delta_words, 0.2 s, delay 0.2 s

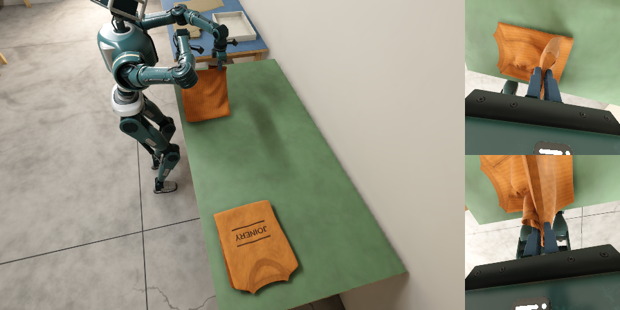R -218 849 1201, -2 99 10, 26 11 -96, 8. L -41 851 1247, -3 99 10, 24 11 -97, 8. Base. Camera 1943, 3 80 60, 100 -3 0

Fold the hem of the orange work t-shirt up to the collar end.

R left 5 down 7 away 16 tipnear 3 tipright 1 open 1 L left 4 down 6 away 16 tipnear 4 tipright 1 close 1 B500500500
